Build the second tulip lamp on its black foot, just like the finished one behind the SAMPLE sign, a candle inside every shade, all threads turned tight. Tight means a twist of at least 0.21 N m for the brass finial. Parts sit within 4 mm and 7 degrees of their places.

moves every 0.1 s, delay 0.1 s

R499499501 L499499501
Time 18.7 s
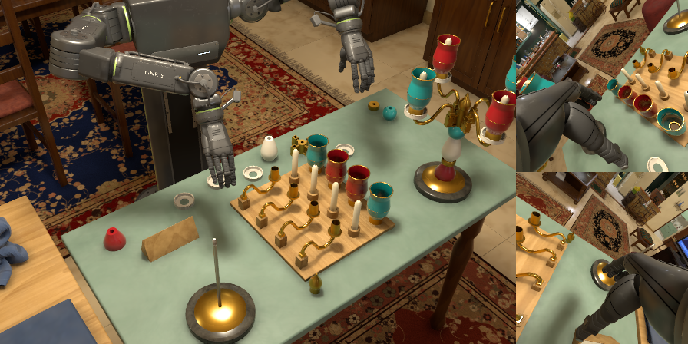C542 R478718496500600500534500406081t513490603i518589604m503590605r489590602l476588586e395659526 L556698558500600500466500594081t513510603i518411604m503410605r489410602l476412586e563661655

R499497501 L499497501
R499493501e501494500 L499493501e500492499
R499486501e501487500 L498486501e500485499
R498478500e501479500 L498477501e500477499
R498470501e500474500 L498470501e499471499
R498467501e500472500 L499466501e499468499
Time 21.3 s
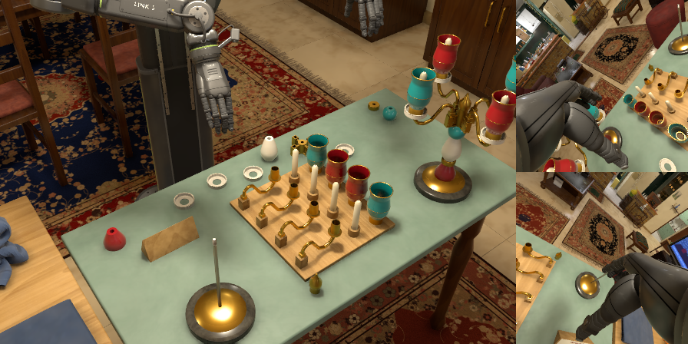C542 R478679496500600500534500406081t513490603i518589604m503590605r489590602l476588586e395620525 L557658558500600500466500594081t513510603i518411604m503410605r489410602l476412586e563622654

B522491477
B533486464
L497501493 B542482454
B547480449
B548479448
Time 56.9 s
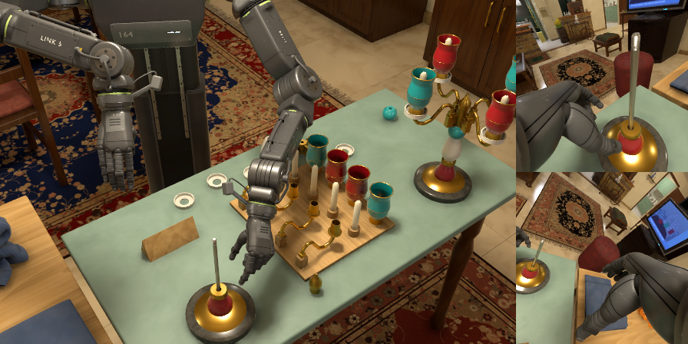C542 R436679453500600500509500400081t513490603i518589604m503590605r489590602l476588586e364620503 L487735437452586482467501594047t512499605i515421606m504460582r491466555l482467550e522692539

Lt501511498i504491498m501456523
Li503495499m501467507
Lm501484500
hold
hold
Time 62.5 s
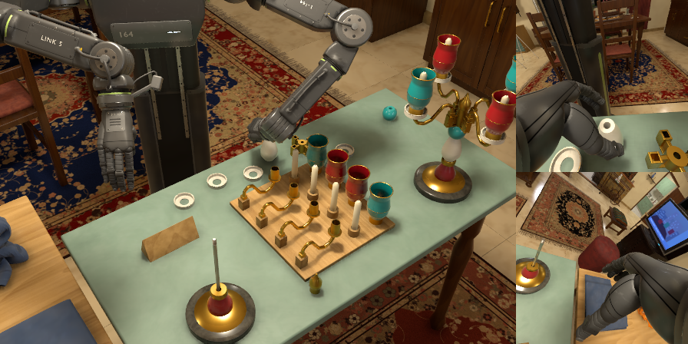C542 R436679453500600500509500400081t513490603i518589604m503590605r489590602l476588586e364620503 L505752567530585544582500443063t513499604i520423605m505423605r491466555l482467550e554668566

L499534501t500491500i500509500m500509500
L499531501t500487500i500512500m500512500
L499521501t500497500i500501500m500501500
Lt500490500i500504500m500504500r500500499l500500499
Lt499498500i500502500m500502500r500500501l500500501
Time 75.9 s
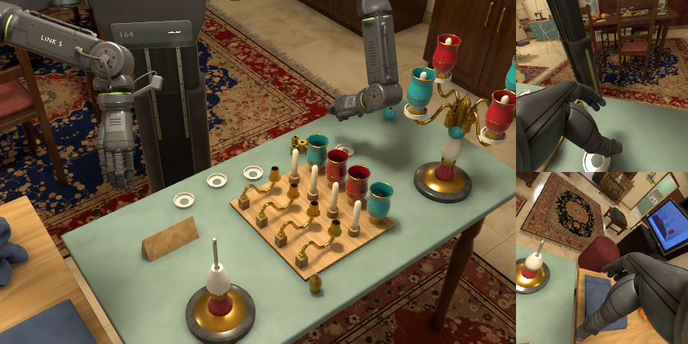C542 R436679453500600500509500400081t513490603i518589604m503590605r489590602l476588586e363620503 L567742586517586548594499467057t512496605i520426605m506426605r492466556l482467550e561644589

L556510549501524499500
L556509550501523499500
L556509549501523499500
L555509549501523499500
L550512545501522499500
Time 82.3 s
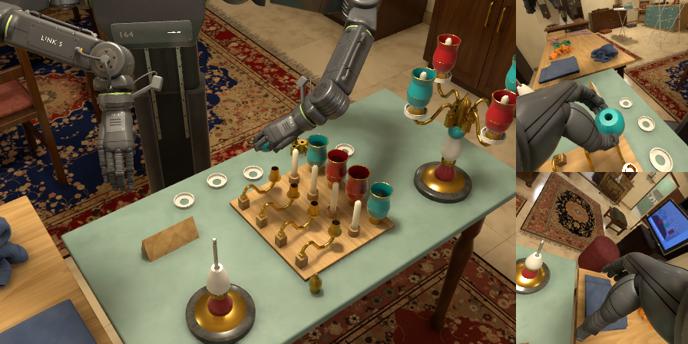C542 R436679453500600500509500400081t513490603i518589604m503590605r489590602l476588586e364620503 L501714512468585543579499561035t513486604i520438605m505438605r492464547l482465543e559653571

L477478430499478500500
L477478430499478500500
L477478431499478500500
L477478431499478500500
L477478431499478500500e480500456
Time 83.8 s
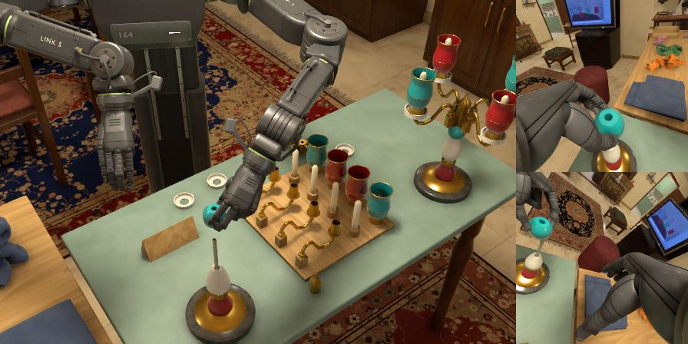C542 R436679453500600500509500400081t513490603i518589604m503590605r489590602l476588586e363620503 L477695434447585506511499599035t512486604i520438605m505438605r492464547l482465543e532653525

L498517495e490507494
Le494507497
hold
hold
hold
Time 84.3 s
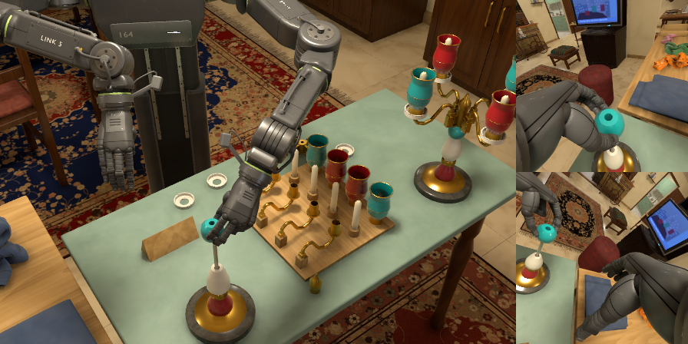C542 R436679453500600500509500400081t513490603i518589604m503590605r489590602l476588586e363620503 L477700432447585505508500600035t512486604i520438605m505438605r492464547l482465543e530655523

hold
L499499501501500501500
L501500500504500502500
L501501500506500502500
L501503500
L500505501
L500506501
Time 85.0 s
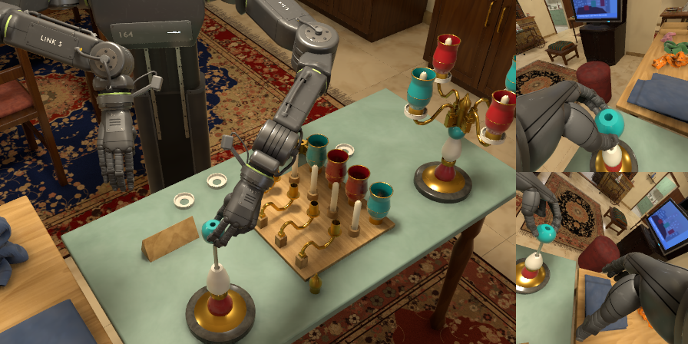C542 R436679453500600500509500400081t513490603i518589604m503590605r489590602l476588586e363620503 L478700432446584509508495599035t512486604i520438605m505438605r492464547l482465543e528656522

L499505502
hold
hold
hold
L499499501
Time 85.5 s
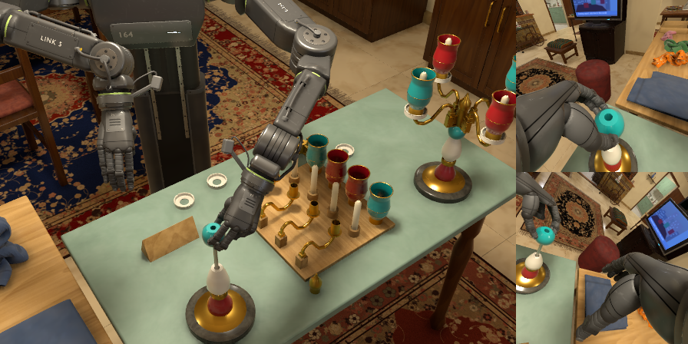C542 R436679453500600500509500400081t513490603i518589604m503590605r489590602l476588586e363620503 L478702432446584509508494599035t512486604i520438605m505438605r492464547l482465543e528656522

hold
hold
L499508502
L499518502
L499532502
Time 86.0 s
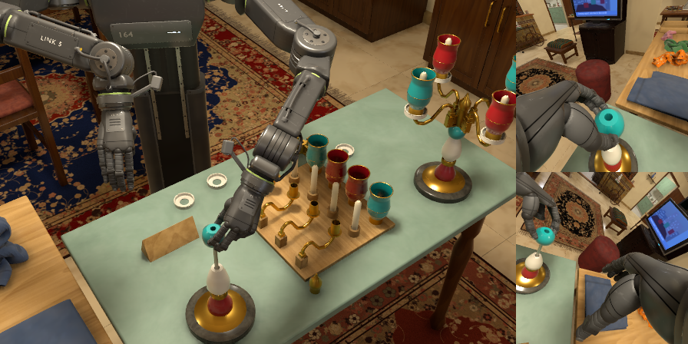C542 R436679453500600500509500400081t513490603i518589604m503590605r489590602l476588586e363620503 L478704432446584510509494599035t512486604i520438605m505438605r492464547l482465543e527658522

L500541501e486520496
L500541501
L499536501t501488498i499507499m500505499
L499527502t500496500i500502500m500502500
L499519502t500501500i500499500m500499500
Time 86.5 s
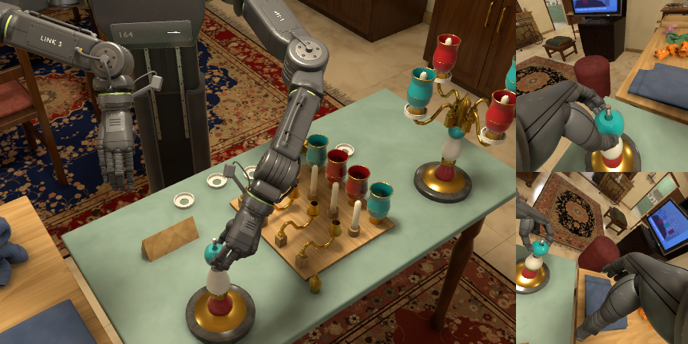C542 R436679453500600500509500400081t513490603i518589604m503590605r489590602l476588586e364620503 L478719432446583510509494599036t512486605i520438606m505437605r492464547l482465543e523665522

Lt500501500i500499500m500499500
L499504502t500501500i500498500m500498500
Lt500502500i500497500m500497500
Lt500505500i500493500m500494500r500501501l500500501
Lt501509500i500490500m500490500r500500503l500501503
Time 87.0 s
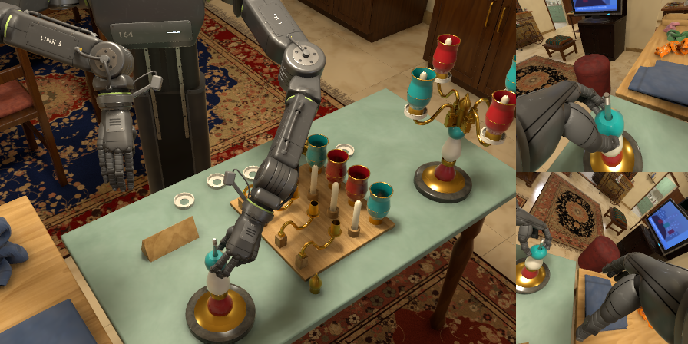C542 R436679453500600500509500400081t513490603i518589604m503590605r489590602l476588586e363620503 L478722432446583509508494599044t512490605i520434606m505433605r492464547l482465543e522666522

Lt501507500m500492500r500502505
Lr500501503l501501504
Lt500501500r500502503
Lr500501503l500501503
Ll500501502
hold
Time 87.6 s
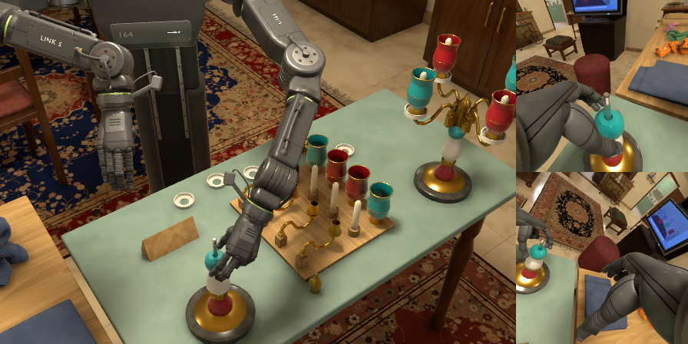C542 R436679453500600500509500400081t513490603i518589604m503590605r489590602l476588586e363620503 L478722432446584509508494599058t512497605i520426606m505425605r492467554l482468549e522666522

Lr500500502l500500501
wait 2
L506491501
L513482500
L521473498
L525469498
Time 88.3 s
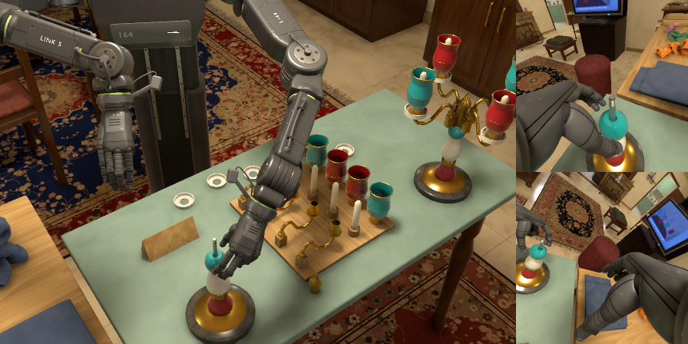C542 R436679453500600500509500400081t513490603i518589604m503590605r489590602l476588586e363620503 L481718431446584509508494599058t512496605i520426606m505425605r492467556l482467550e524665522

L524469498
L521473498
L513482499
L507490500
hold
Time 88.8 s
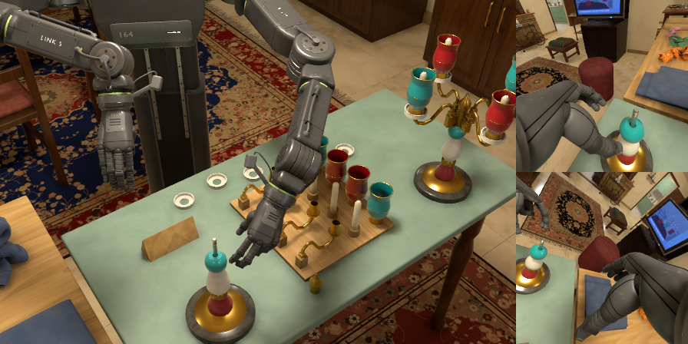C542 R436679453500600500509500400081t513490603i518589604m503590605r489590602l476588586e363620503 L489709430446583509508494599058t512496605i520426606m505425605r492467556l482467550e526661523

hold
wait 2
Lt500501500i499497500m500504499
Lt500506500i497493500m499519492
Lt500510499i494488499m499534474
Lt500512499i494489498m500532462
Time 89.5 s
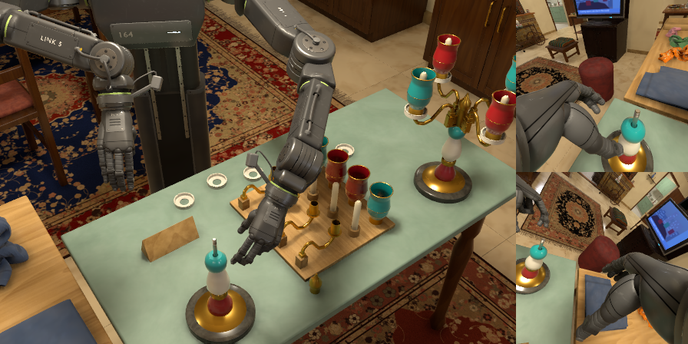C542 R436679453500600500509500400081t513490603i518589604m503590605r489590602l476588586e363620503 L489709430446584509508494599057t512502605i517418606m504446596r492467556l482467550e526661523

Lt500509499i496493498m501518467
Lm501505483
Lm501500494
Lm500500498
hold
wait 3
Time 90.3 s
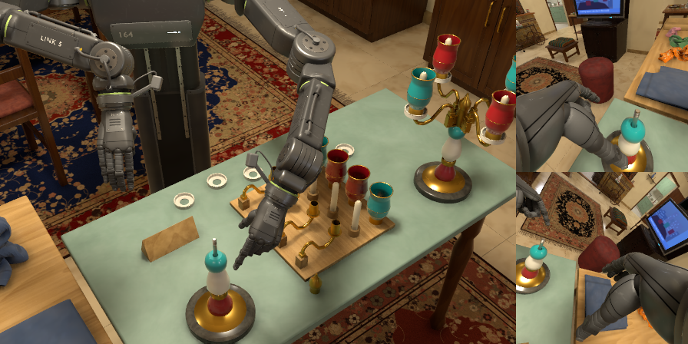C542 R436679453500600500509500400081t513490603i518589604m503590605r489590602l476588586e363620503 L489709430446584509508494599061t512510603i513411604m505464562r492467556l482467550e526661523

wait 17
L499487501499504500500t500490501i499511501
L499475501498510501500t500484501i499516501
L498461502497516501500t500485501i500515501
L497454505496521501500t500488500i500513500
L495454510496524501500t500489500i500506500
L493460517495525501500t500494500i500505500
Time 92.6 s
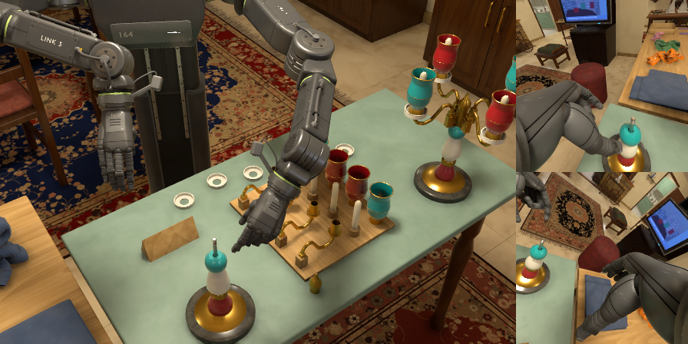C542 R436679453500600500509500400081t513490603i518589604m503590605r489590602l476588586e363620503 L489698431447583516525497597032t513492605i512431605m505464562r492467556l482467550e524657520

L490470525495526501500t500496500i500504500e499490496
L487482532495526501500t500498500e506495503
L485494540496526501500i500503500e511503508
L482505547496526502500t501491499i501510499m500500498r500499498l501500499e516508513
L480513552496526502500t500498500i500502500m500499500r499500500l501500500e517514515
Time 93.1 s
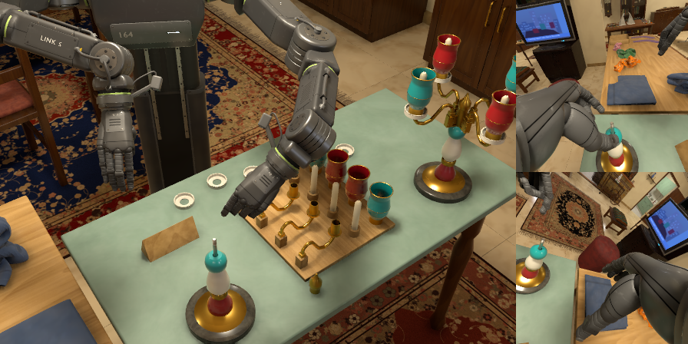C542 R436679453500600500509500400081t513490603i518589604m503590605r489590602l476588586e363620503 L484689441454584527557504582024t513486605i512436605m505464562r492466556l482467550e528655522

L478517556496526502500t500501500i500498500m500500501
L478519557496526502500m500500501r500500501
L477520558496526502500t500502500
L477521558496526501500
L477521558496526501500
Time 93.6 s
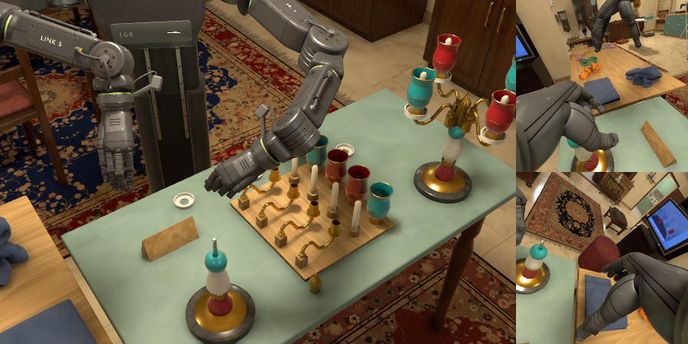C542 R436679453500600500509500400081t513490603i518589604m503590605r489590602l476588586e363620503 L477696463464586536581510557023t513485604i513436605m505463562r492466556l482467550e535662530

L477521558496526501500e507512511
L478521558497526501500e505511510
L477521558496527501500e504506507
L477521558496526502500e503504505
L477521558496526502500e502504504
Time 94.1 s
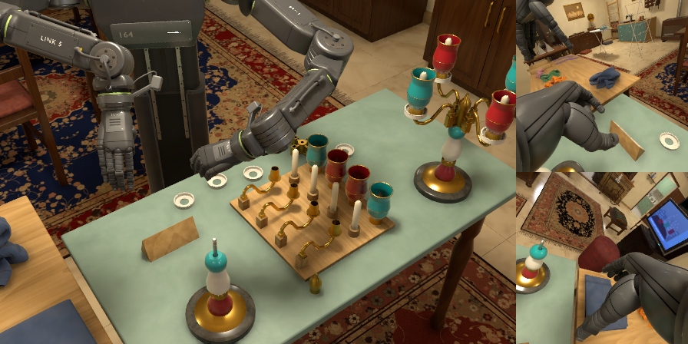C542 R436679453500600500509500400081t513490603i518589604m503590605r489590602l476588586e364620503 L469704485477588541596514525023t513485604i513436605m505463562r492466556l483467550e538665535

L478521558497526502500
L480521558496526501500e499507502
L483520557496526501500e499503500
L490521556496526501500e500502501
L498521553496526501500e502498501
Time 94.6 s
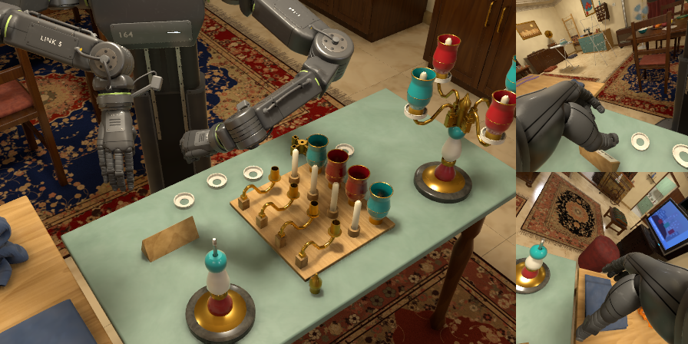C542 R436679453500600500509500400081t513490603i518589604m503590605r489590602l476588586e364620503 L461713507490590542598516489023t513485604i513436605m505463562r492466556l483467550e539667536

L509521550496526501500e504494502
L518520548496526501500e507487502
L527520545496526501500e510481503
L535521543496526501500e512478505
L541521541496526501500e513477507
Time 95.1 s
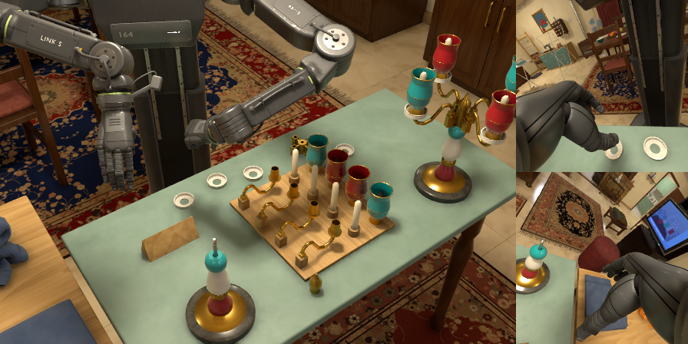C542 R436679453500600500509500400081t513490603i518589604m503590605r489590602l476588586e364620503 L467721525503593537588515455023t513485604i513436605m505463562r492466556l483467550e542662538

L544521540496526501500e512477507
L546520540496526501500e512479509
L546520540496526501500e513485513
L546520540496526501500
L546520540496526500500
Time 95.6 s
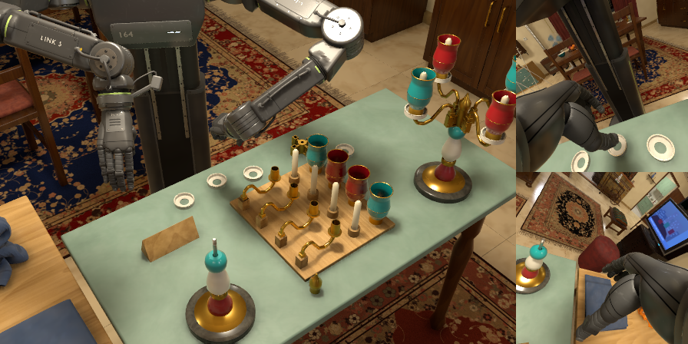C542 R436679453500600500509500400081t513490603i518589604m503590605r489590602l476588586e364620503 L485729540512595528566513426023t513485604i513436605m505463562r492466556l483467550e548655542

L546520540496526500500
L546520540496526500500
L546520540495526501500
L546520540495526501500
L547520540495526500500
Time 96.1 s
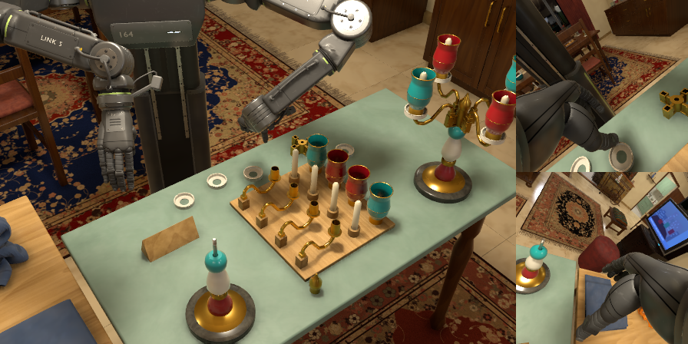C542 R436679453500600500509500400081t513490603i518589604m503590605r489590602l476588586e364620503 L503738554519597517537509407023t513485604i513436605m505463562r492466556l483467550e554655554

L547521541495526500500
L546520541496526500500
L545520540496526500500
L541521536496524500500
L534523531496520500500
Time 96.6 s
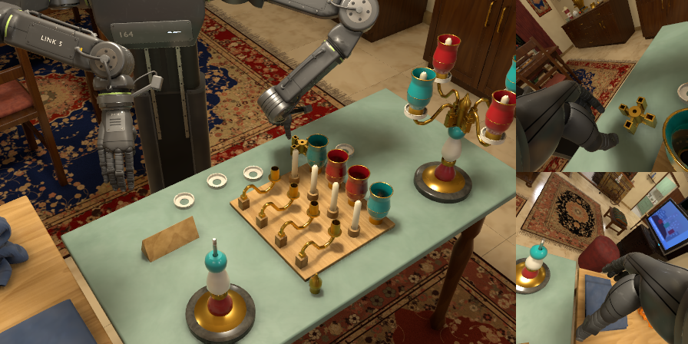C542 R436679453500600500509500400081t513490603i518589604m503590605r489590602l476588586e364620503 L522746569521598504503503400023t513485604i513436605m505463562r492466556l483467550e558654568

L523526522497514500500
L513527514e497513500
L505521506
L501512503
hold
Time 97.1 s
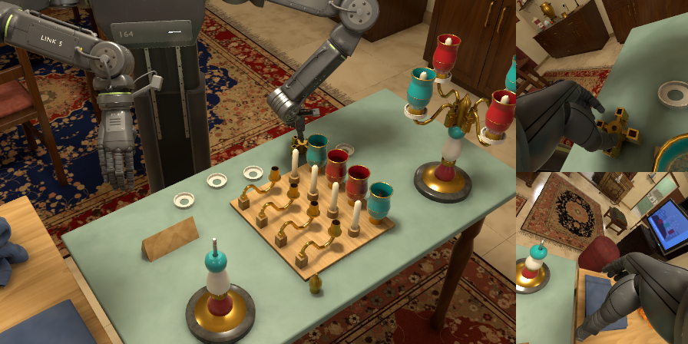C542 R436679453500600500509500400081t513490603i518589604m503590605r489590602l476588586e364620503 L530756575521598498487500401023t513485604i513436605m505463562r492466556l483467550e558657570

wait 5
L499500500
hold
hold
hold
L499507501
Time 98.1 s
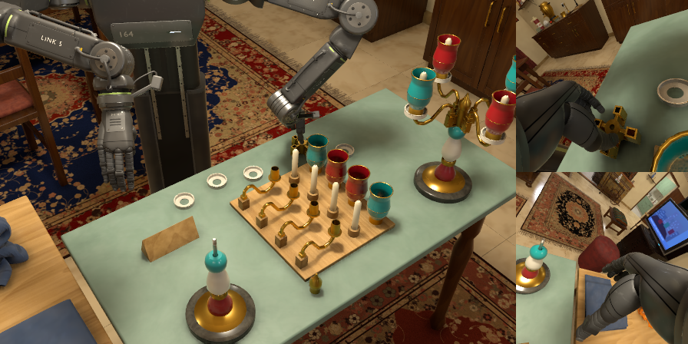C542 R436679453500600500509500400081t513490603i518589604m503590605r489590602l476588586e364620503 L530756575521598497487500401023t513485604i513436605m505463562r492466556l483467550e558658570

L499515501t500497500i500502500
L499520500t500491500i500508500
L500520500t500488500i500511500
L499514500t500498500i500504500
L499508501t501489497i502511497m500500499r500500498l500500499
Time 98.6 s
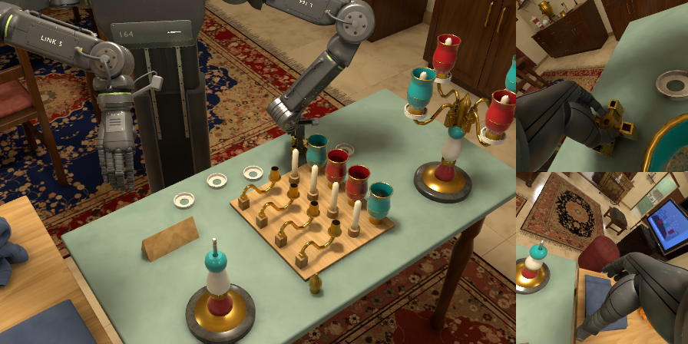C542 R436679453500600500509500400081t513490603i518589604m503590605r489590602l476588586e364620503 L530763575521598497487500401013t513478605i512442606m505464562r492466556l483467550e556662566

Lt502477492i504522492m500500497l500500498
Lt503470487i505529487r500500497
Lm500500497l501500498
Lt503470487i503528487m500500497r500500498l501500498
Li505528487r500500498
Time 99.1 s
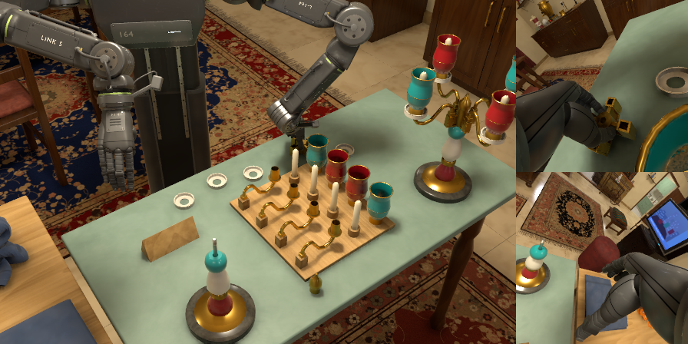C542 R436679453500600500509500400081t513490603i518589604m503590605r489590602l476588586e364620503 L530764575521598497487500401009t513476604i513445605m505463558r492466552l483467547e556662565

Lm500500497r500500498l500500498
Lr500500498l500500498
L499498501
L499488501m500500498r500500498l500499498
L499476500
L496466498500498500500t503474489i505525489m500499498r500499498
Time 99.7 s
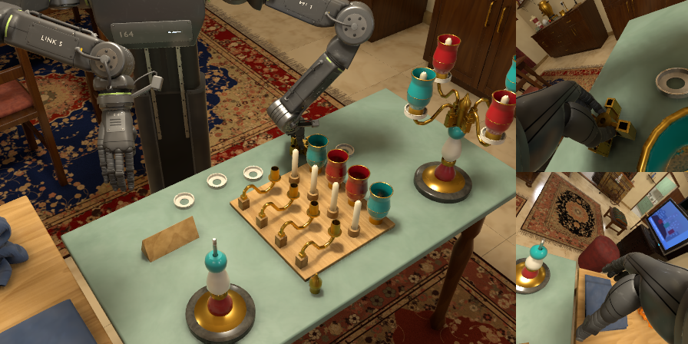C542 R437679453500600500509500400081t513490603i518589604m503590605r489590602l476588586e364620503 L530761575521598497487500401009t513475604i513445605m505463554r492466549l482466544e557661567

L492464494500495500500t502481494i503518494l500499499
L484467487500488500500t501488497i502512497m500499499
L477473479500481500500t501484495i503515495r499499499
L472478474500477500500t502481493i504519493l500499499
L470481471500475500500t502478491i503522491
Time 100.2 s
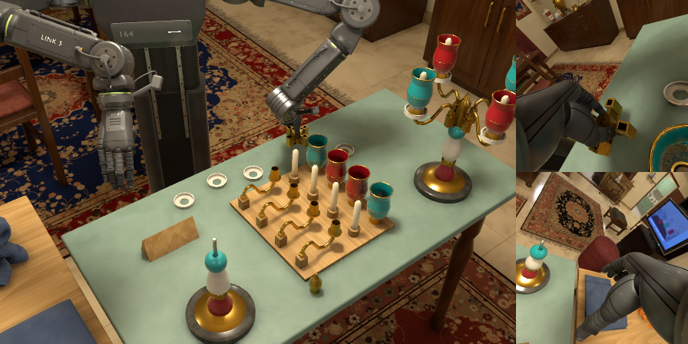C542 R436679453500600500509500400081t513490603i518589604m503590605r489590602l476588586e364620503 L524750570521598501504500400010t513475604i514444605m505462553r491465547l482465543e559655570

L469482470500474500500t503475490i503525490r500499499
L469483470500473500500t504473488i505527488
L469483470500473500500t504472487i506528487r500499500
L469483470500473500500t504470486i506530486
L468483470500473501500
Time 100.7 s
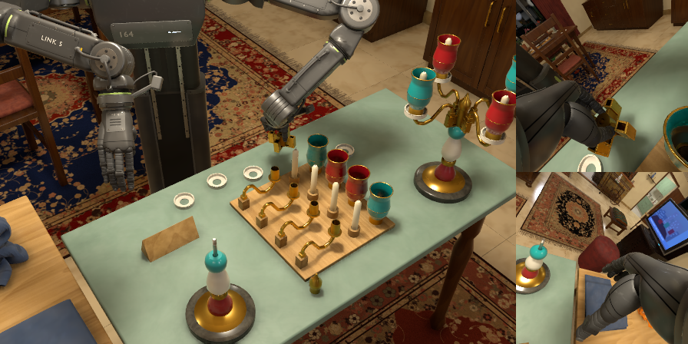C542 R436679453500600500509500400081t513490603i518589604m503590605r489590602l476588586e364620503 L513743558520598508539500408008t513474604i513445605m505462553r492464547l482465542e557655564

L468483469500473501500
L468483469500474500500
L469483470500474500500
L469483470500474500500
L469483470499473500500t504471487i506528486
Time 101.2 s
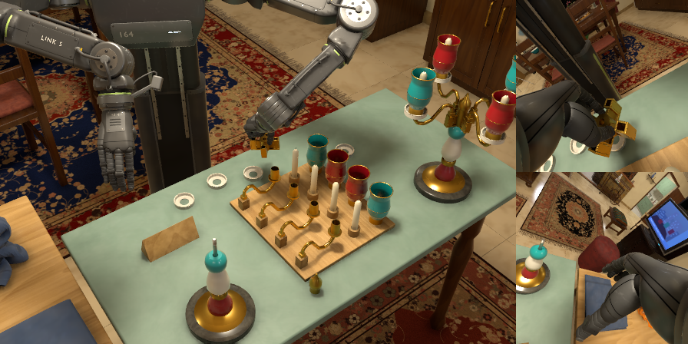C542 R436679453500600500509500400081t513490603i518589604m503590605r489590602l476588586e364620503 L500737546516598515569500427008t513475604i513445605m505462553r491464547l482465542e556655559

L469483470499473500500e496496487
L469483470500473500500t503472488i505528487
L469482470500473501500
L469482470500473501500
L469482470499473501500
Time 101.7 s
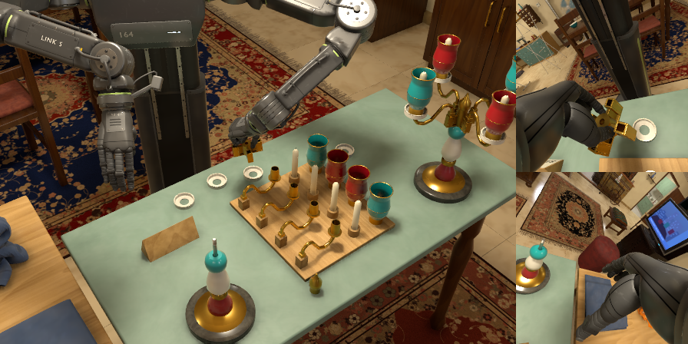C542 R436679453500600500509500400081t513490603i518589604m503590605r489590602l476588586e364620503 L488730534509598519590500456008t512475604i514445605m505462553r491464547l482465542e554654555

L469483470499473500500t505471487i504529486
L471483469499473500500
L472483469499473500500
L476482467499473500500
L479482466499473501500
